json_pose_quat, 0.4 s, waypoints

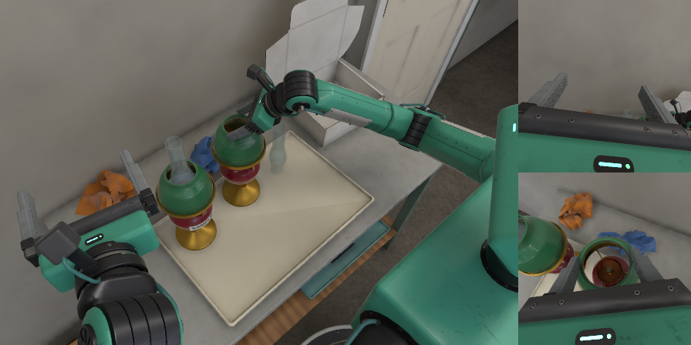R 677 -23 319, 58 41 -70, 58 -81 0, 77. L 452 377 690, 98 -19 -7, -19 -98 2, 110. Base. Camera 103 391 1101, 44 -37 -82, -64 -77 1
{"right": {"position": [0.677, -0.023, 0.319], "rotation": [0.118, -0.879, -0.284, -0.366], "gripper": 0.077}, "left": {"position": [0.452, 0.377, 0.690], "rotation": [0.072, 0.729, -0.065, 0.677], "gripper": 0.110}, "base": [0.000, 0.000, 0.000]}

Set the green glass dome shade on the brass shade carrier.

{"right": {"position": [0.676, -0.023, 0.315], "rotation": [0.115, -0.877, -0.286, -0.368], "gripper": 0.071}}
